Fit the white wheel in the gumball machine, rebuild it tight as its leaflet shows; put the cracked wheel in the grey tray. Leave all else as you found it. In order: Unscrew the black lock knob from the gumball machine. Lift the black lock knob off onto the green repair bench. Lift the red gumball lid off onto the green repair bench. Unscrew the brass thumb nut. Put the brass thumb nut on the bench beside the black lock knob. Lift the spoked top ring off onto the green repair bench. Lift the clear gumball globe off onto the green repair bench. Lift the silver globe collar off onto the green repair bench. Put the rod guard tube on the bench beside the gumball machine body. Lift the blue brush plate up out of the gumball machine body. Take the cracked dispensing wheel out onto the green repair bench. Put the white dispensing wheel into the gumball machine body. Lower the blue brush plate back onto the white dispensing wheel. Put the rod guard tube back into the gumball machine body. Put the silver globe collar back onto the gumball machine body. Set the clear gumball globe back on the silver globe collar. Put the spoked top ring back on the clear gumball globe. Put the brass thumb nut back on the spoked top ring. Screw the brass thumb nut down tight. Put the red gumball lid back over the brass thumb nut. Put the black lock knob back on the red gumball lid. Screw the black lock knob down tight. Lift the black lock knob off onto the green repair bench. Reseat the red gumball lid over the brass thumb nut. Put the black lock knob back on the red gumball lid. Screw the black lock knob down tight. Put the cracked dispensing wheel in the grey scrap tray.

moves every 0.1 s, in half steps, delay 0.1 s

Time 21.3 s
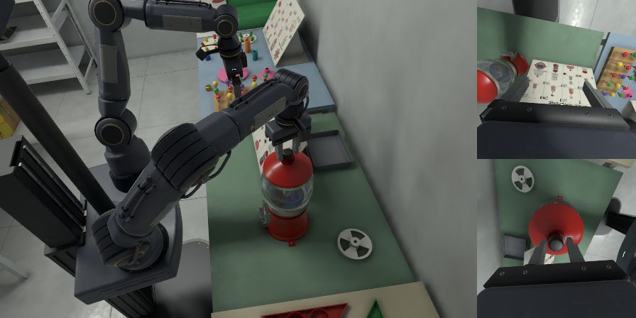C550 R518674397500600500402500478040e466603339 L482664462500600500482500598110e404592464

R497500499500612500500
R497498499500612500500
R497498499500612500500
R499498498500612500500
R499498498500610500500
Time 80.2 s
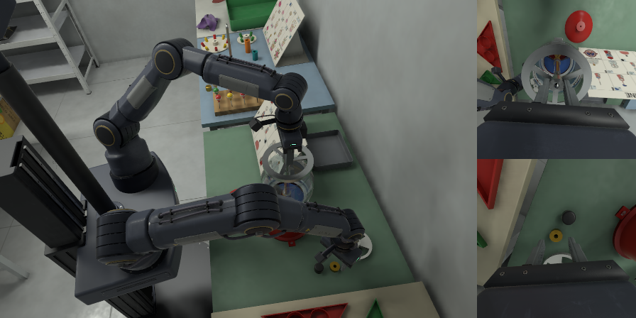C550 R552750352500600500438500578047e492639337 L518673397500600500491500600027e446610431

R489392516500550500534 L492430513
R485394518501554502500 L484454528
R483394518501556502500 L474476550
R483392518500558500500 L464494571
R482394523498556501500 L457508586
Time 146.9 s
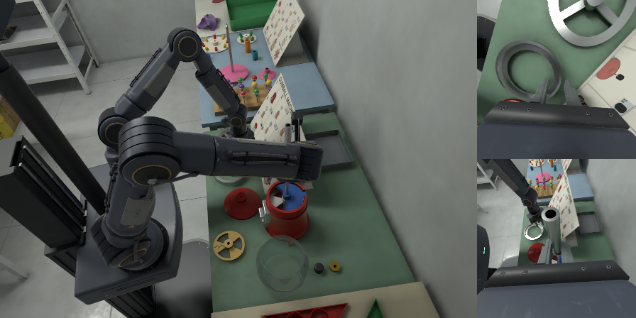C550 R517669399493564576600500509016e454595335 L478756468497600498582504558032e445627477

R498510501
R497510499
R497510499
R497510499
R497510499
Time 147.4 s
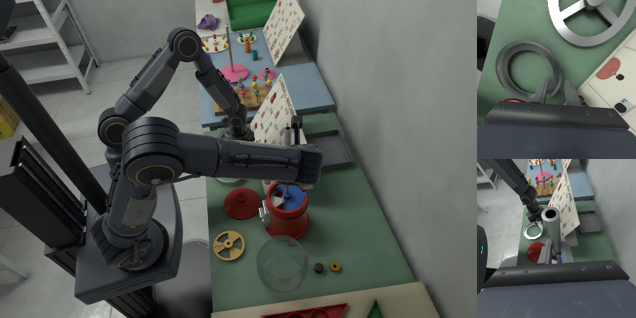C550 R517672399493564576600500509016e455596335 L478756468497600498582504558032e445627477

R497510499
R499510498
R499510498
R497510499
hold
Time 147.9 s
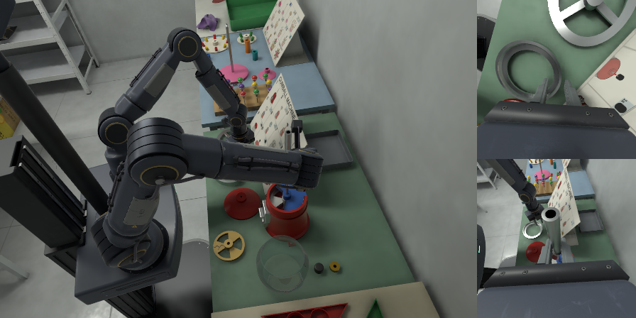C550 R518675399493564576600500509016e457597336 L478756468497600498582504558032e445627477

R497502499
hold
hold
hold
R498514501 L500514500
R498534501 L500530500
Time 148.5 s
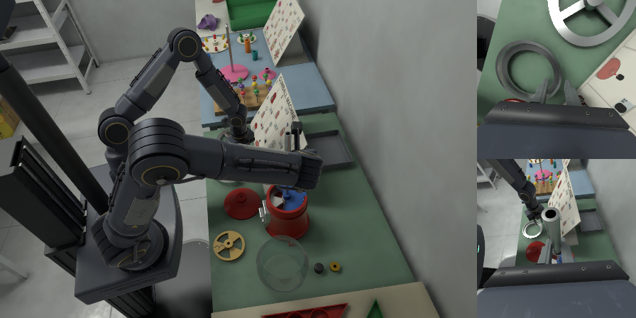C550 R518676399493564576600500509016e458597336 L478756468497600498582504558032e446628477

R500556500 L498536501
R497570499 L498532501
R496576499e540528519 L498526501500500500500
R497576499 L497518499
R497578499 L497510499
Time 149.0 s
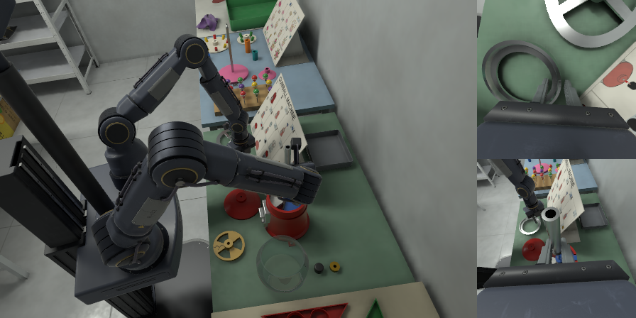C550 R518693399493564576600500509016e467603339 L478765469497600498582504558032e450634477

R497574499
R497558499
R498544501
R497530499
R497524499
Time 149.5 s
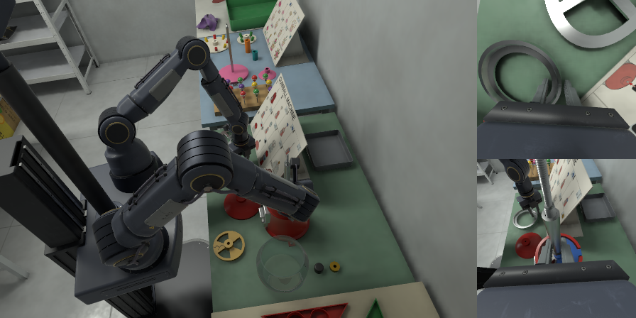C550 R518710399493564576600500509016e475611340 L478765468497600498582504558032e450635477

R497520499
R500516500
R500508500
hold
R497500499
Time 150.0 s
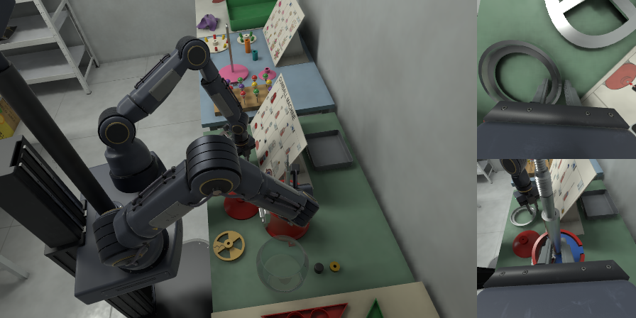C550 R518714399493564577600500509016e477613341 L478765468497600498582504558032e450634477

L500500500500500500468
hold
hold
L497498499
hold
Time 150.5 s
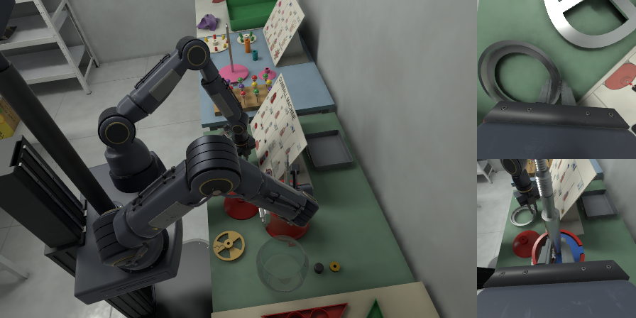C550 R518714399493564577600500509016e477613341 L479766469497600498582504558018e450635477

hold
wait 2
R497500499500500500524 L497480499
L497458499
L499430496500498500500
L500410494500494500500
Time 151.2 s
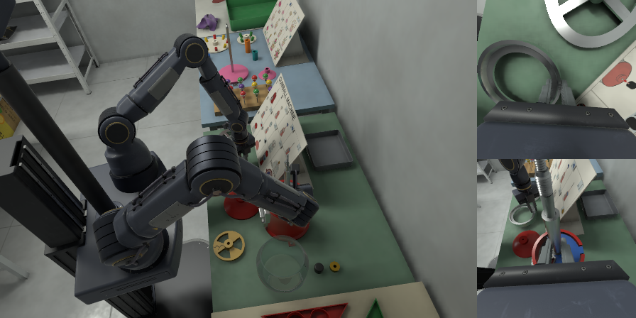C550 R518714399493564577600500509016e477613340 L478760469497600498582504558018e446628476

L505400484501482502500
R499496498 L508398472501468502500
R500486487 L510398461500458500500
R500472475 L513400458500452500500
R501458458 L513402456500450500500
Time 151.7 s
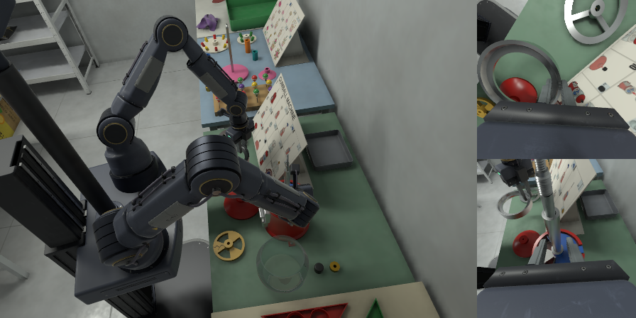C550 R518712397493564577600500509040e475612339 L481733462498600498564503577018e435609468

R502450447497498499540 L513404456500450500500
R499460439491492490540 L513404456500450500500
R494478437484484482540 L515402455500450500500
R487504435472472473540 L512404458500450500500
R485522435463462464528 L513406458498450501500
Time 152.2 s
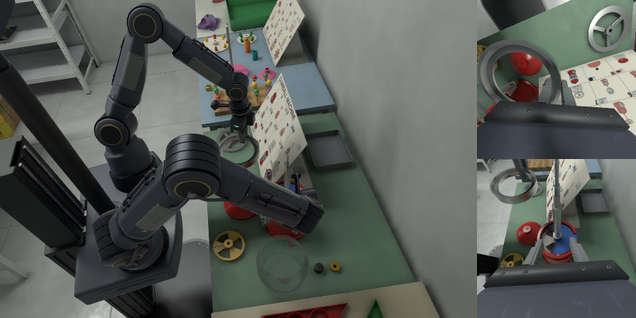C550 R518704384494569572599494515060e469605334 L485710451500600498525502597018e426599460

R483532434458456463500 L513404458498450501500
R480538433455452466500 L513402458500450500500
R480538433455450471500 L513402456500450500500
R481534435454448475500 L513404456497450499500
R481534435453446480500e490496545 L514404453497448499500
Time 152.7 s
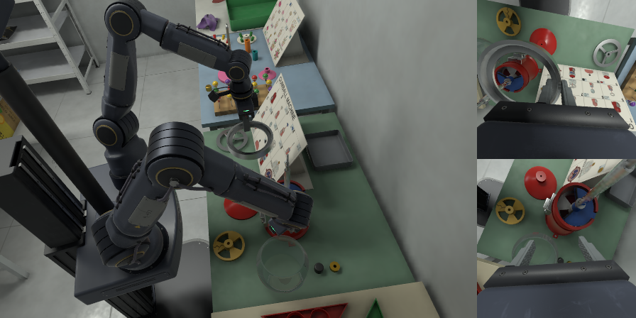C550 R513713364497594534575480563088e462600339 L489681438501600499473501596018e416592451

R481534437455448485500e495500550 L515412451498448501500
R484538446463456491500e505508547 L520428439498444501500
R488540462473468494500e514514537 L522450427497442499500
R493532479484484497500e516516524 L526478420499444498500
R496522493e513512515 L528502411497444499500
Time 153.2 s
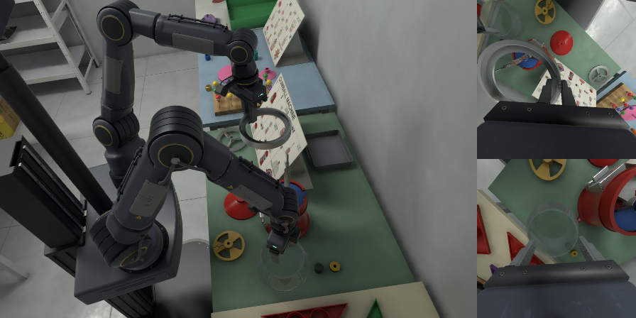C550 R510723350500600501543499590088e463602349 L495663422502600499428502570018e419591440

R497510497 L523526423497454499500
R496502499500500500500 L519540437497464497500
L511556463499480496500
L503574482499490498500
R499498503 L501590496
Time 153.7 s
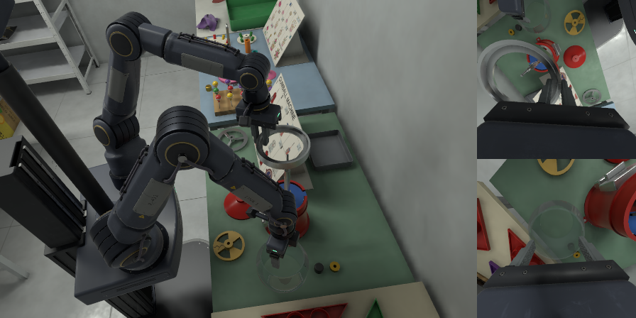C550 R509725350500600500542500591088e464602350 L500673406503600499410503543018e427595430

L498600501
L498602501
L498604501
L500600500
L502596499
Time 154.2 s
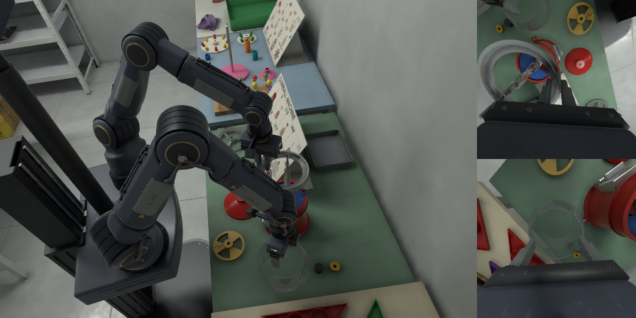C550 R509725350500600500542500591088e464602350 L501701405503600499409503542018e437602426

L507584496
L511564494
L509540495
L504522499
L500506500
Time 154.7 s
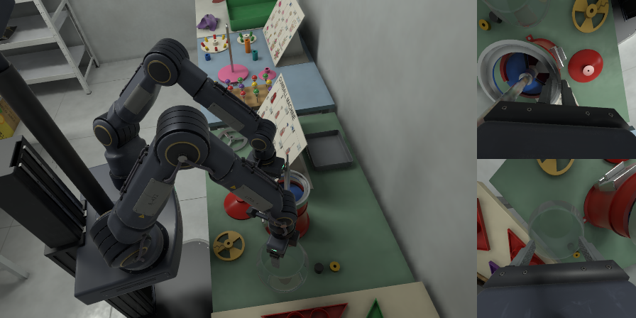C550 R509726350500600500542500591088e464602350 L503720404503600499409503542018e444609423

hold
hold
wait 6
L499500503
L499504503
L498506501
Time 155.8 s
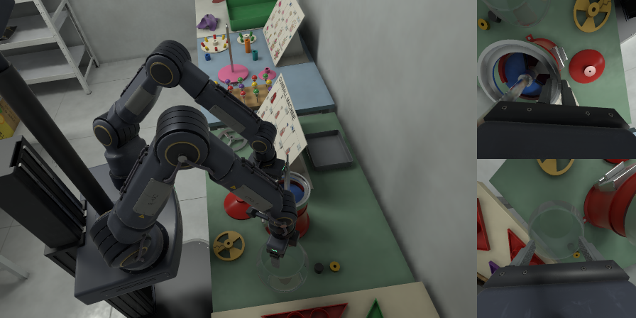C550 R509725350500600500542500591088e464602350 L503721404503600499409503542018e445610423

L498508501
L498508501
L498508501
L498508501
L498510501
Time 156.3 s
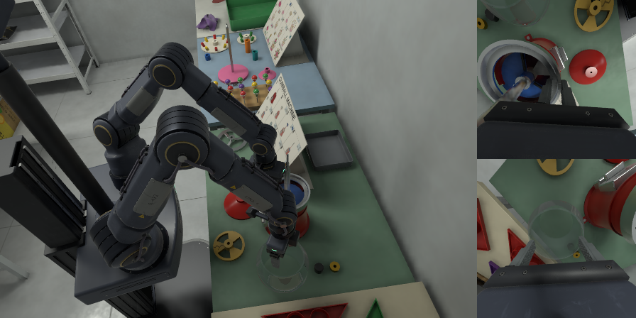C550 R509725350500600500542500591088e464602350 L503724404503600499409503542018e447612423

L498510501
L498506501
hold
hold
hold
R499514498 L498500501
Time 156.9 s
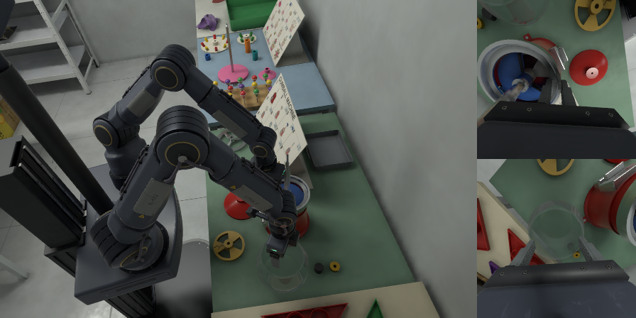C550 R509725350500600500542500591088e464602350 L503726404503600499409503542018e447612422

R499530498 L497502499
R499538498 L498502501
R499534498 L498500501
R497526499 L498498501
R498518501500500500520
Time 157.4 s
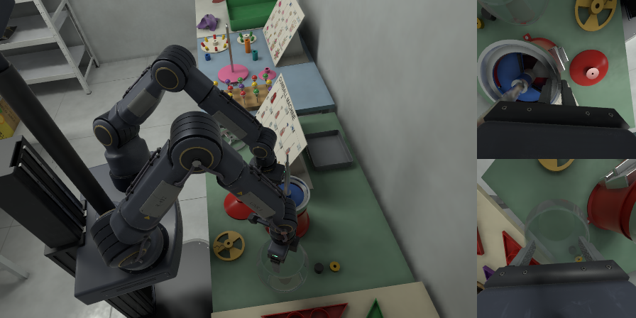C550 R510734349500600500542500591088e470608350 L503727404503600499409504542018e448613422

hold
hold
R498498501
hold
hold
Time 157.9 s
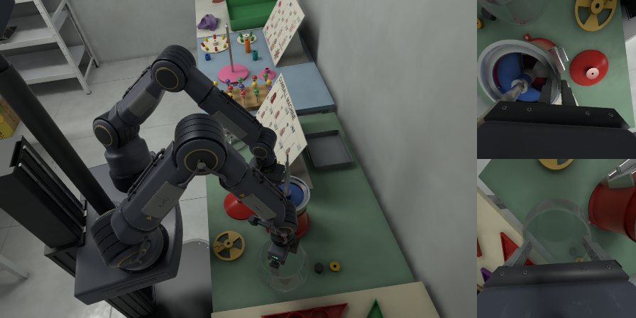C550 R510735349500600500542500591105e471608350 L503727404503600499409503542018e448613422

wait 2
R496480501500500500506 L498500501500500500515
R496456501
R498426501
R498408501
R499392504499502498500
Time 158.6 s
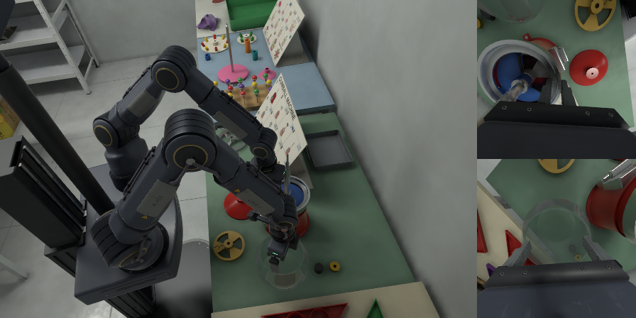C550 R510725349500600500542500591105e462601349 L503727404503600499409503542020e448613422

R500388506499504498500 L498496501
R499388509500506500500 L496480501
R501390508500506500500 L494464502
R499388511500506500500 L485456507
R499386511500506500500 L475456513500500500513
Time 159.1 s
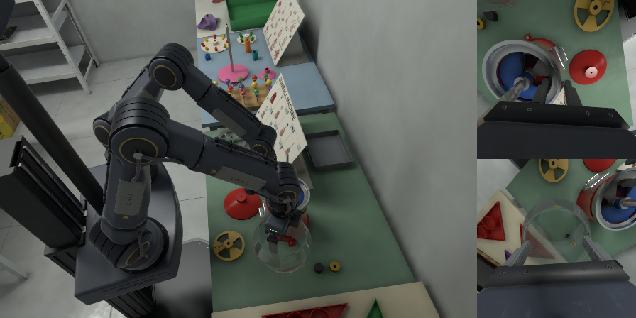C550 R510695351500600500546500589105e444590342 L503722405503600499409503542033e444609423

R499388509500506500500 L461458523500502500500
R501390508500506500500 L455464536500504500500
R499390511500506500500 L458484552500512500500
R499390511499506498500e477494493 L466506568503518501500
R500390513501506497500e483496499 L469522584503524501500
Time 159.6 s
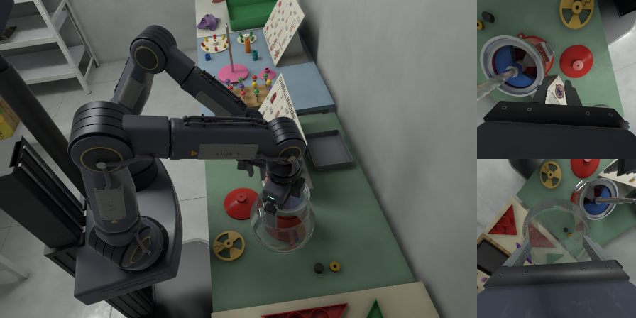C550 R510665353500600500551500586105e435587337 L493714414503600499412503548033e436601432

R501390515502506499500 L470530594502528499500
R502394527500508500500 L469534597500530500500
R505406540500508500500 L470534596501530502500
R507424561500508500500 L471536598503530501500
R511444578500508500500 L469534599502530499500
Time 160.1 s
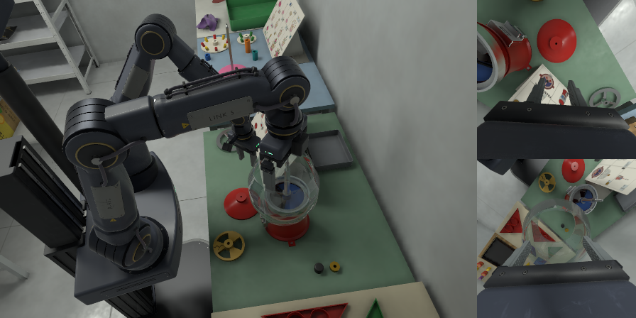C550 R511638360500600500557500582106e436588342 L485723439502600499428502569046e436603449

R514472594499508498500 L469534597502530499500
R514494601499506498500 L470534596503530501500
R515512603500506500500 L472534595501530502500
R515524598500506500500 L470534596501530502500
R511540578 L470534596502530499500
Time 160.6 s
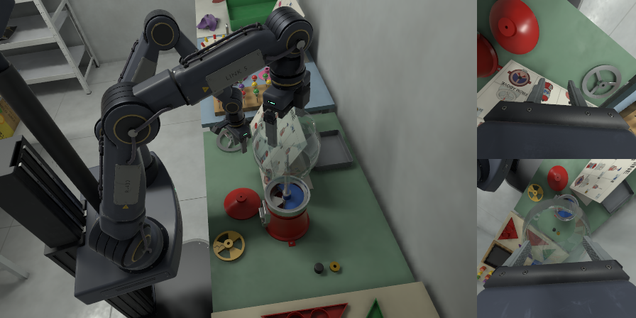C550 R516634386500600500563500578106e445594360 L478733466501600499451501587046e435609467

R505554555502502499500 L470534594502530499500
R501574529502502499500 L468532595503530501500
R499592511 L470534596503532501500
R498602501e494504515 L473532591500530500500
R499604496e500508519 L475530584500526500500
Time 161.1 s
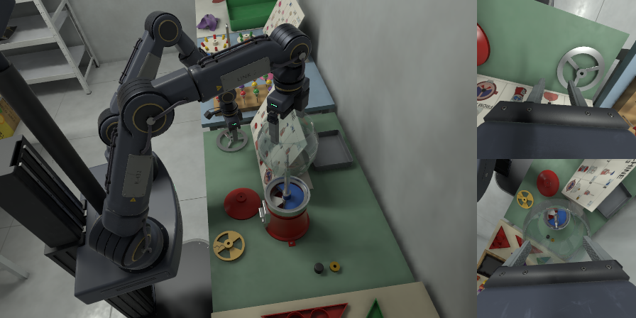C550 R518654397500600500564500577106e445596365 L470743492500600500477500597046e429617485

R499608496 L479534566502520499500
R499602496 L488534540502514499500
R499588496 L493528517
R497570497 L496520506
R497546497 L497510499
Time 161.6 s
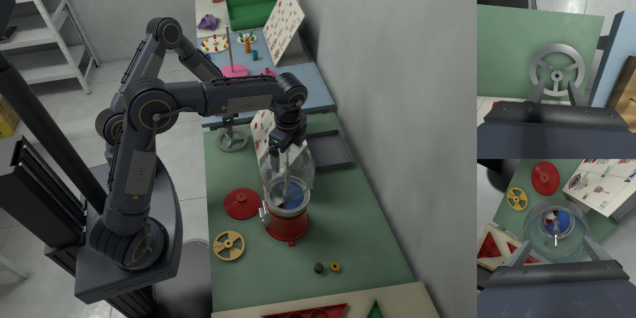C550 R518682398500600500564500577106e448599370 L466751504500600500491500600046e428625492

R497526497
hold
R497500497
hold
hold
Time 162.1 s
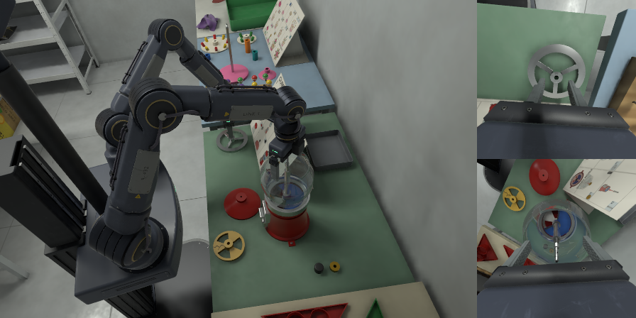C550 R517687397500600500564500577105e449600370 L466752504500600500491500600046e429625492

hold
hold
hold
L501498496
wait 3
R499498498
R499500496
R499504496
R499506496
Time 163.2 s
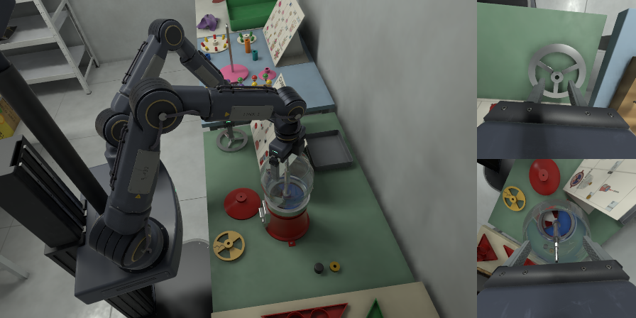C550 R518688397500600500564500577105e449600371 L467752504500600500491500600046e429625492

R497508499
R497508499
R499508496
R499508496
R499508498
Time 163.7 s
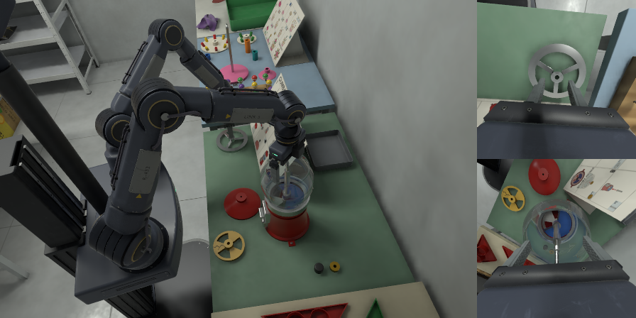C550 R518691397500600500564500577105e450601371 L467752504500600500491500600046e429625492

R497504499
hold
hold
hold
R499504496 L497514499
R499510496 L497530499
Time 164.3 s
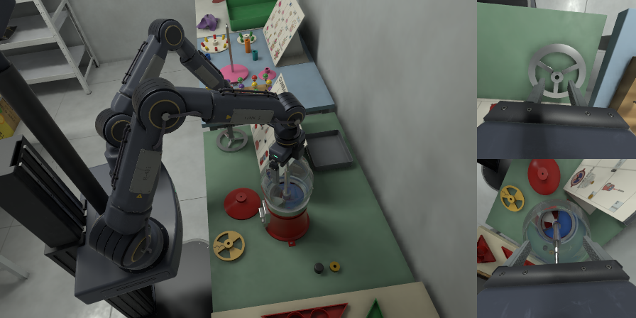C550 R518692397500600500564500577105e450601372 L467753504500600500491500600046e429626492

L497536499
R499500498 L499532498
R499500496 L497526497
L497518499
L499508498
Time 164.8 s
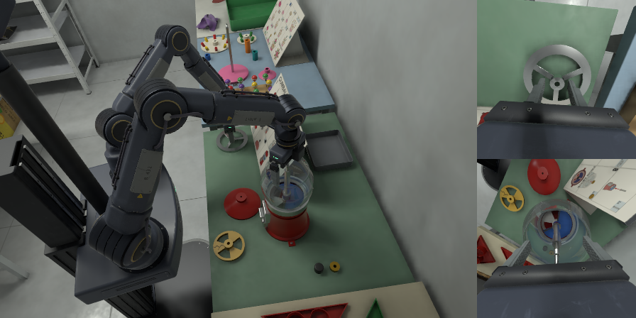C550 R518693397500600500564500577105e451601372 L466762504500600500491500600046e433633494

hold
hold
L499496498500500500460
L499496498500500500460
L499498498500500500460
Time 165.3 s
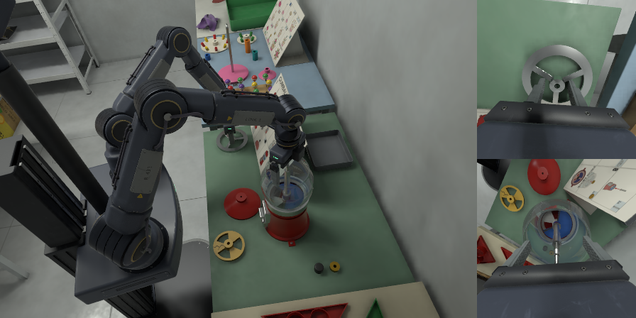C550 R518693397500600500564500577105e451602372 L466762504500600500491500600046e433633494

hold
hold
L499498498500500500466
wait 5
L497498499
hold
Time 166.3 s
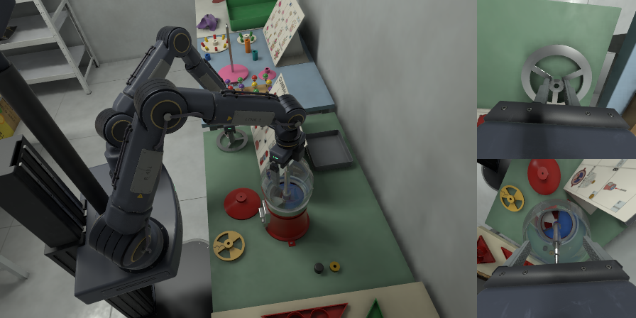C550 R518693397500600500564500577105e451602372 L466762504500600500491500600027e433633494

hold
R499500498500500500490 L499478498
R499500498500500500490 L499456496
R499500496500500500490 L502428493e471450488
L504408488e465438482
R497498499500500500493 L513400470e469434470
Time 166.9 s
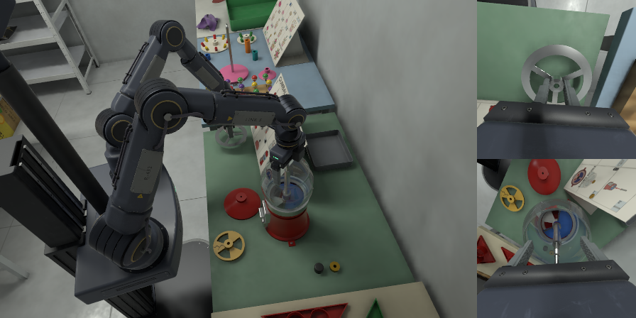C550 R518693397500600500564500577096e451602372 L467748503500600500491500600027e427623491

R497494499 L520406451e479440461
R499480498 L528410438e486446456
R499460496 L531416433
R497432499 L532418431
R497412499 L530420431
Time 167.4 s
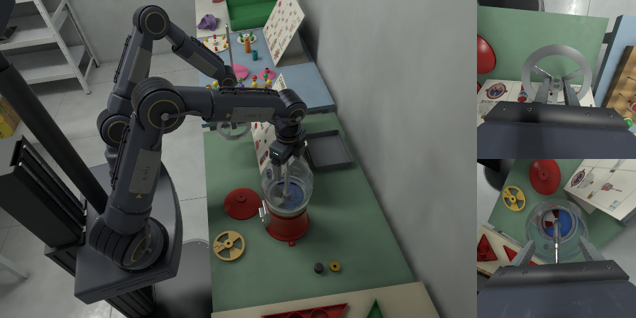C550 R518685397500600500564500577088e449599370 L475725488500600500491500600027e422608480

R499410496 L530418431
R502420493500500500460 L530418431
R508446487500498500460 L532418431
R515474474500496500460 L530420431
R528504457500494500500 L534418430
